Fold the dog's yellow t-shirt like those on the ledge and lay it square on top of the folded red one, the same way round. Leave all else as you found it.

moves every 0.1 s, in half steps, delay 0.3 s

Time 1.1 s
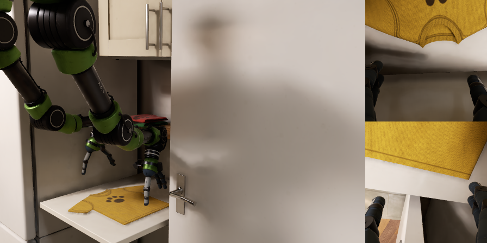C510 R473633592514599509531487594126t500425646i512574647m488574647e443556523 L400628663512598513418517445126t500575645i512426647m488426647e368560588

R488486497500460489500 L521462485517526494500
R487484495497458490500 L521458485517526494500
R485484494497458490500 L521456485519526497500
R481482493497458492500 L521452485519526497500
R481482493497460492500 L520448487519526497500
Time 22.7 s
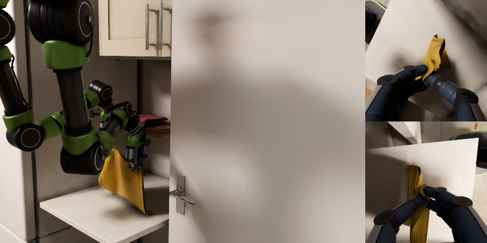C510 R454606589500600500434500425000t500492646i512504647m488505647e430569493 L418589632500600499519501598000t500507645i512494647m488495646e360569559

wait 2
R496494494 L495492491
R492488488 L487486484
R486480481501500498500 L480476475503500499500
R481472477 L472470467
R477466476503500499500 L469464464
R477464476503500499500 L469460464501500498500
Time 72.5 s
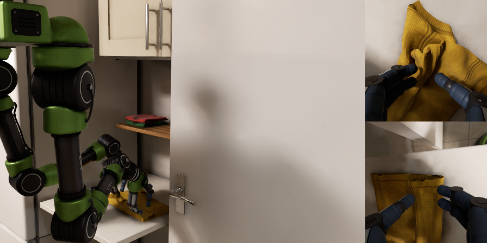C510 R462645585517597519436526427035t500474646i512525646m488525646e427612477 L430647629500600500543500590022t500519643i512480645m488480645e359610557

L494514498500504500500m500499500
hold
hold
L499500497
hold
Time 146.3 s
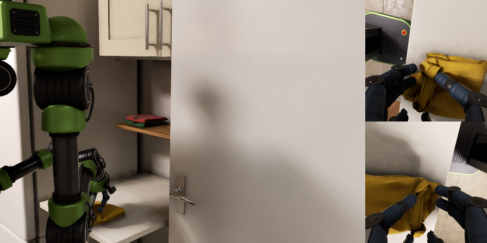C510 R420642570487599505450498413026t500478645i512521647m488522646e426612471 L399642589508599493555502583026t500522645i512479646m488479646e322607524

R548496563486502503500 L540496555487498510500
R546504557485502505500 L537502552487498510500
R543510554486502503500 L535510547490498509500
R539514548488502504500 L532514543490496509500
R533516541490502503500 L527516535493496508500
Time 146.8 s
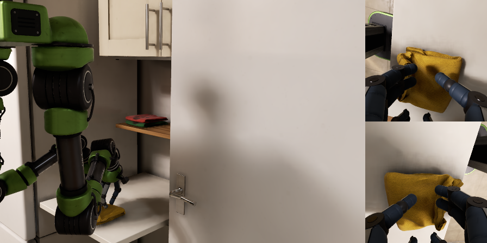C510 R430639584484599495450487414028t500477645i512522647m488522647e427610490 L407639601502599484553513584028t500523645i512478647m488478647e339612538

R524516531492502503500 L522516526493498506500
R514510519 L512510513
L505504504
R501500498
hold
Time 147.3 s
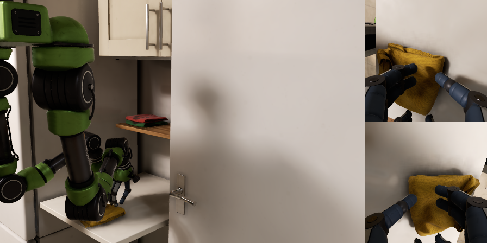C510 R436643592481597487449479417028t500477646i512522647m488522647e429606501 L413643608497597477550521584028t500523645i512478647m488478647e348612547

hold
R504506501 L504506501
R506514507 L505514504
R511524511501500503500 L507524505499500497500
R511530511503500503500 L507530505
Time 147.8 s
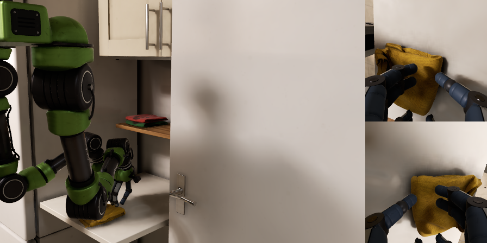C510 R436643592481597487449479417028t500477646i512522647m488522647e429606502 L413643608497597478550521584028t500523645i512478647m488478647e348612547

R509536506 L505536504
R504538501 L502538501
R501534498 L501534498
R499528497 L499526497
Rm500499500 L499516497
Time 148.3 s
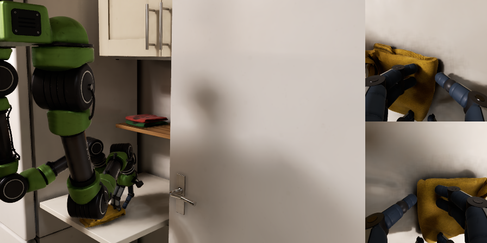C510 R438650595480597488449479416028t500477646i512522647m488522647e430606502 L414650610498597477551521584028t500523645i512478647m488478647e348612547

hold
hold
hold
R500508496 Lt500502501
Rt500498501i500499500
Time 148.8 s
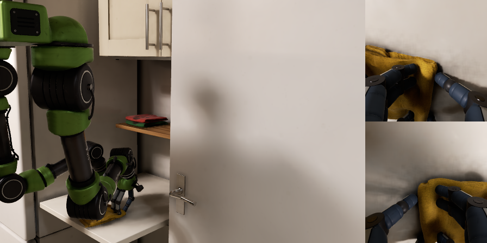C510 R438653595480597489449480416027t500478645i512522646m488522647e430606502 L414653610499597478551520584027t500522645i512478646m488478647e347612547

Ri500499499
Lt500503502
Rt500497502
Ri500499500 Lm500501500
Lt500504501
Rt500499501m500497500 Lt500501501i500501500m500502500
R500510496494500504500t500504500i500496500m500495500 L499508497495500502500t500496500i500505500m500505500
R499510497491500507500t500505500m500495500 L499508497490500504500m500505500
R500510496485498509500t500505500i500496500m500494500 L499508497486502507500t500495500i500505500m500505500
R498508495486498507500t500504500i500496500m500494499 L499506497486502507500t500496501i500505500m500505500
R498508495486498507500t500504500i500495500m500494499 L499506497486502507500t500496501i500506500m500505500
R498508495489498506500t500503501i500495500m500494499 L499506497488500508500t500496501m500506500
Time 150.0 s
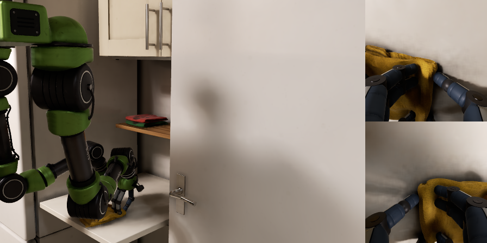C510 R439653595478597487450477417020t500482645i512520646m488519647e431605504 L414653610498597475550523583020t500518645i512480647m488482647e349612548

R500506496488498508500t500503501i500495500m500494500 L498506495489500506500t500495500i500507499m500506499
R500506496489498506500t500503501i500494500m500494500 L500506496489502506500t500495500i500508499m500506499
R500506496489500506500t500504500i500494499m500493499 L499506497489502506500t500495500m500506499
R499506497489500506500t500504500i500493499m500492499 L499506497489502506500t500495500i500502499m500506500
R499506497491500507500t500499500i500493499m500492499 L499506497491500505500t500501500
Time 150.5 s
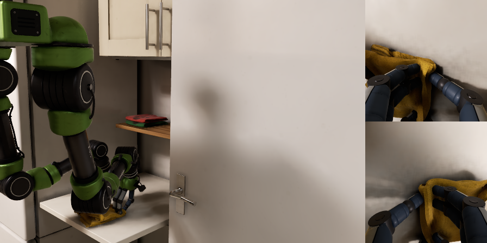C510 R439653595473594478452468418011t500488645i512517647m488515648e432603509 L414653610493594467550532581008t500511645i512483648m488488647e353611552

R500506496493498506500t500501500i500496499m500495498 L499506497491500505500m500505499
R500506496t500510496i500489496m500488495 Lt500493497i500510497m500508496
R500506496497500501500t500519491i500482492m500481491 Lt500484493i500517494m500515493
R499506497t500523487i500479490m500478489 Lt500476487i500523490m500520489
Li500521491m500521490
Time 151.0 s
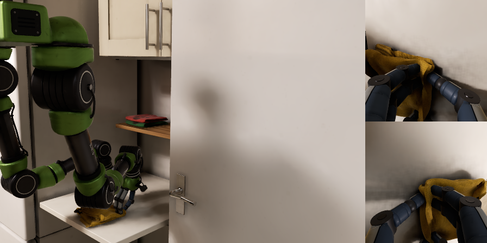C510 R439653595470591472454460420007t500489645i512514648m488513648e433601512 L415653610489591460549540578006t500509645i512483647m488490648e355610556

hold
Rt500520489
hold
hold
hold
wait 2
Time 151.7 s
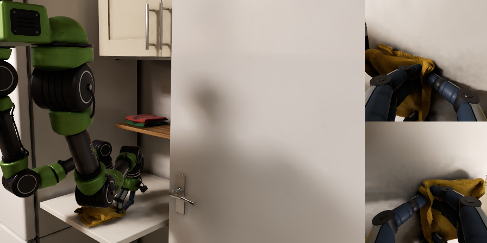C510 R439653595469591471454459421002t500493643i512513647m488512648e433601512 L415653610488591459549541577001t500507644i512486647m488490647e356610556

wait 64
R499492497503502497500 L500492500505500498500
R499480497507506494500 L500478500509502495500
R499462497513512488500 L501460503516502493500
R501444498517516485500 L503444503519502490500
R501432498520516482500t500515493i500485494m500483493 L503434503524500488500t500483491i500514494m500517492
R501430498522516483500t500509496i500490496m500488495 L505428504525500486500t500489495i500509496m500512495
R499428502522510483500t500508497i500491496m500489495 L505428509526500484500t500490496i500508497m500511496
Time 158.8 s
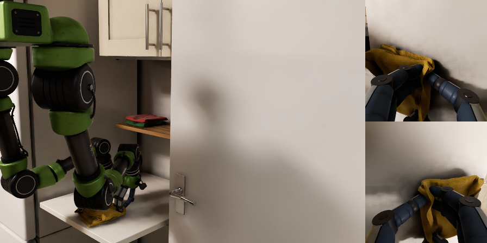C510 R439648596473594479448467421001t500493643i512512647m488511647e432603509 L415648611491594466551533579001t500507644i512488646m488490647e354611554

R500430504524504484500 L506430511524498484500
R501432507522500483500 L506432513523498486500
R501438507522500483500 L506436513523498486500m500511495
R501448507519500486500 L504446512520498489500
R502460505515500491500m500489496 L503460508515498491500
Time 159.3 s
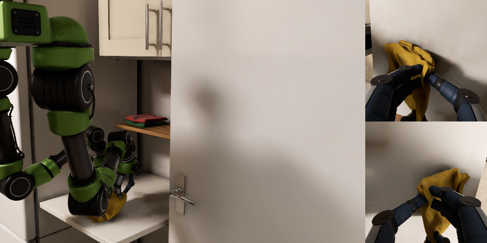C510 R439633597484599497440488421003t500492644i512512647m488511647e430605504 L416633614502599484553512584002t500508645i512488646m488490648e351611551

R501476503509498495500 L503476503
R500488500 L502488501503500497500
hold
hold
hold
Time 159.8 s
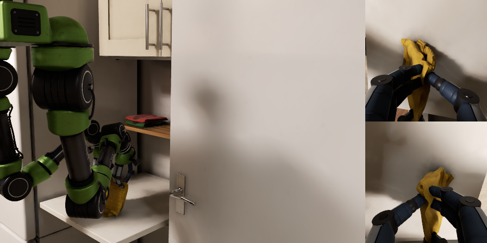C510 R440625599491599507440500420003t500492645i512512646m488511647e429606503 L417625616508600494552501585002t500508645i512488646m488490647e351611550

hold
R500488500503500497500 L499488502505500498500
R500474504509500495500 L501474507509498495500
R501454509515500489500 L503454514515498489500
R501440513519502486500 L505440519520498487500
R501430518522502483500 L505430524524498484500
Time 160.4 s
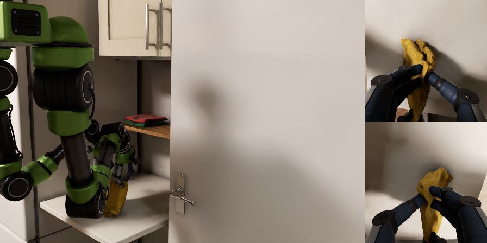C510 R440623599492599508440502420003t500492645i512512646m488511647e428606503 L418623617510599497552498585002t500508645i512488646m488490647e351611550

R500424522524500484500 L505424526524496484500
R498424525525500482500 L502422527524496484500
R500424526522500483500 L501424530522496483500
R497424529520500482500 L500424532520496482500
R496424531519500484500 L497426533518496481500
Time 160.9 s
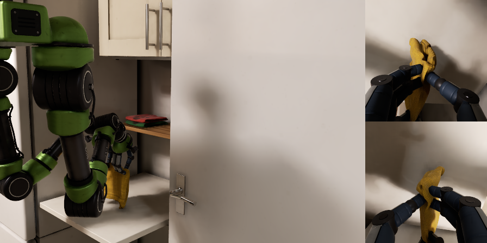C510 R440609604503597524441521422003t500492645i512512646m488511647e427605504 L419609622521597513549478584002t500508645i512488646m488491647e352611551

R495426533519500484500 L497426533518494481500
R495426535520502482500 L495426535518494481500
R495426535520502482500 L495424535518494481500
R493426534520500482500i500492497 L493426534518496481500
R493426534519500484500 L491426533518496481500
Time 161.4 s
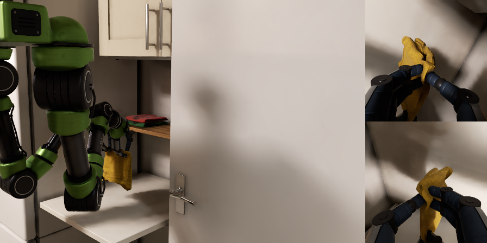C510 R440593612515591538444540427002t500491645i512511646m488510647e424603510 L419592631533590527542460582002t500508645i512488646m488491647e354611555

R493426534518500483500 L491426533518496481500
R491424533517500485500 L491426533518496483500
R489426532517500485500 L489424532517496485500
R488424530516500487500 L488424530515498484500
R488424530516500487500 L488424530515498484500
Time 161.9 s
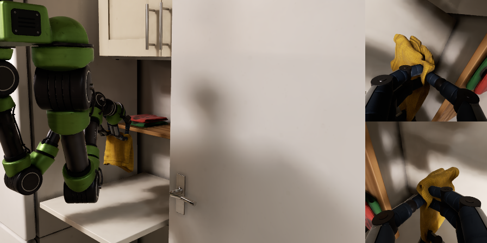C510 R438576620526582550450556434002t500491645i512511646m488510647e421599517 L417576639543581540533445577002t500508645i512488646m488491647e357609561

R486424529516500487500 L487424532515498484500i500508497
R488424530517502485500 L485424531514498486500
R488424530517502485500 L488424530514498486500
R488424530516500487500 L488424530514498486500
R490426530516500487500 L491426529517498485500
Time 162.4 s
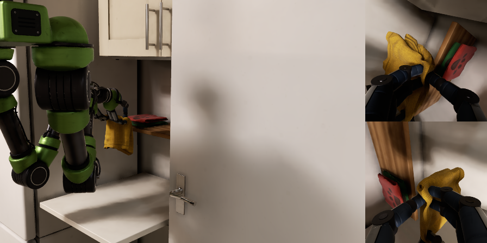C510 R436560628534573559456568441002t500491645i512511646m488510647e418593525 L415560647551571549525433570002t500508645i512488646m488491647e360607570

R492426529519500486500 L492424531517498485500
R494426530519500486500 L496424531519498486500
R497424529519498486500 L496424531518500488500
R501426530519498486500 L499428530518500488500
R501432529519498486500 L499432530518500488500
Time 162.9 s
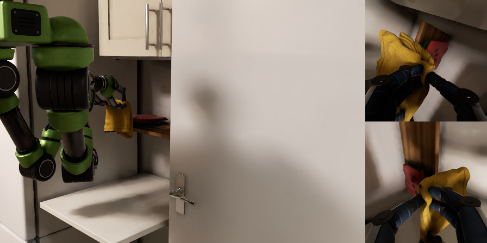C510 R434544635542561567464579451002t500491645i512511646m488510647e415587532 L413544654557559557516424562002t500508645i512488646m488491647e362603580

R501442524515498489500 L501442524515498489500
R502456516512498492500 L501456518512498492500
R501472507 L501472507
R502488501503500497500
hold
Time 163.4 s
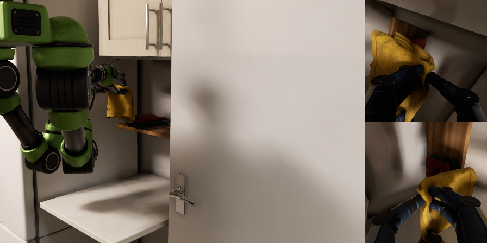C510 R434530642546549574472587460002t500491645i512511646m488510647e414582537 L413530661561547564510416553001t500508645i512488646m488491647e364598587

R500498496
L499498497
hold
hold
hold
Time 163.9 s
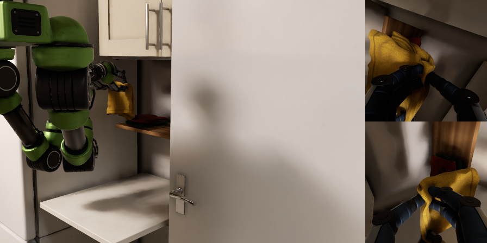C510 R434528643546547575473588461002t500491645i512511646m488510647e414582537 L413528662561546564509415552001t500508645i512488646m488491647e364598588

R500498494
hold
R500498494
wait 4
R504492500508500497500 L504492500506500496500
R509486504514498493500 L509486504514498493500
R517480511522496487500 L516480513522496489500
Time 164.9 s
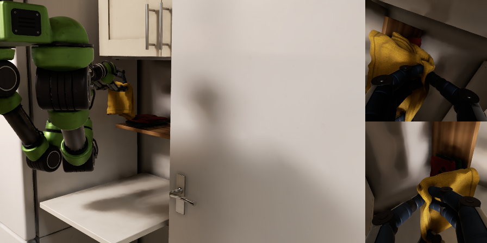C510 R434528643546547575473588461002t500491645i512511646m488510647e414582537 L413528662561546564509415552001t500508645i512488646m488491647e364598588

R525476519526494484500 L522476520528494485500
R531478525528494483500 L529478525528494483500
R533482531528494483500t500512494i500490496m500488495 L531484530528494483500
R534490533525496486500t500514493i500489496m500487494 L534490533525496486500t500488494i500509496m500511495
R534492533522496489500t500517491i500487495m500485493 L534492533522498489500t500489495i500508497m500510496
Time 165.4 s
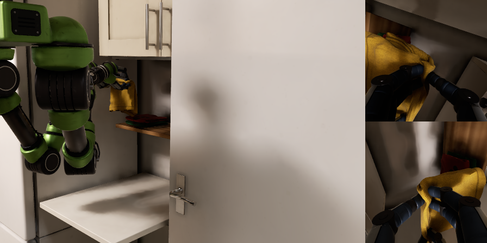C510 R438524647547532582481595474002t500491645i512511646m488510647e417584535 L416524666562531572501408539001t500508645i512489646m488491647e364600584

R531494530516498493500t500519490i500486494m500483492 L531494530517498494500
R525496523512498496500t500514493i500490496m500488495 L525496523512498496500
R514496512t500511495i500493497m500490496 L514496512
Rt500510495m500491496
R501498496503500499500
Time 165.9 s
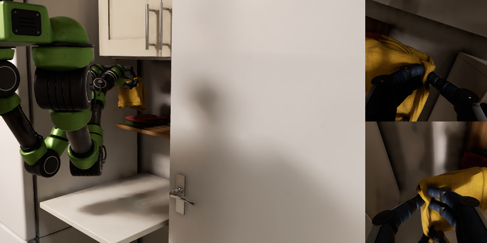C510 R444523654547516587489599488001t500491645i512510646m488509647e421584536 L423523673562515577494403525001t500508645i512489646m488491647e365601582

L500498496
hold
hold
hold
hold
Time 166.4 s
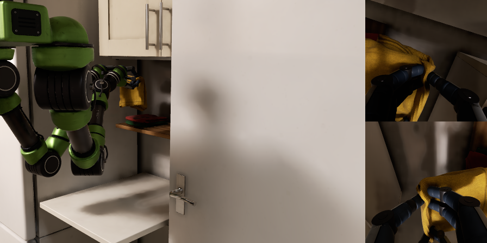C510 R445523655547514587489599490002t500491645i512510646m488509647e422584536 L424523674562514577493403524001t500508645i512489646m488491647e366601582

L500496496
L500494496
hold
hold
hold
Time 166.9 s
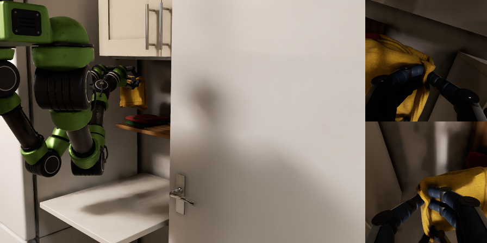C510 R445523655547514587489599490002t500491645i512510646m488509647e422584536 L424523674562514577493403524001t500508645i512489646m488491647e366601582

hold
hold
hold
hold
hold
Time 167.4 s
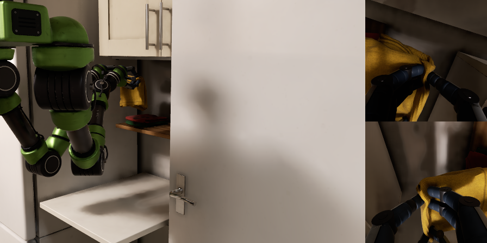C510 R445523655547514587489599490002t500491645i512510646m488509647e422584536 L424522674562514577493403524001t500508645i512489646m488491647e366601582

hold
hold
hold
hold
hold
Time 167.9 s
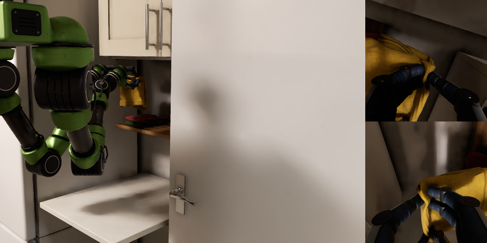C510 R445523655547514587489599490002t500491645i512510646m488509647e422584536 L424522674562514577493403524001t500508645i512489646m488491647e366601582

hold
hold
hold
hold
hold
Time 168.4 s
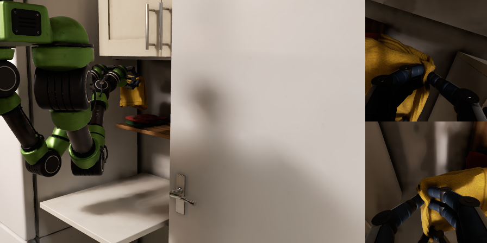C510 R445523655547514587489599490002t500491645i512510646m488509647e422584536 L424522674562514577493403524001t500508645i512489646m488491647e366601582

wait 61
R509498504 L507500503
R517500511498500499500 L516500513
R529502525496500499500 L528502526
R538504535 L537504537
R543504543496500499500 L543506543499500502500
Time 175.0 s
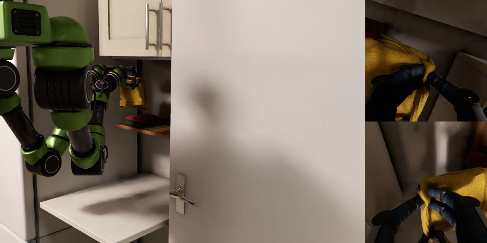C510 R446523656547514587489599490002t500491645i512510646m488509647e422584536 L425523675562514577493403524001t500508645i512489646m488491647e366600582

R546504547497500497500t500512495m500490496 L544504546
R546502547496498499500t500514493i500490496m500488495 L546504547499500504500
R547502545t500516492i500489495m500486494 L546500547499500504500
R547500545497498503500t500518491i500487495m500485493 L546500547499500504500
R547500545t500520489i500485494m500483492 L546500547499500504500
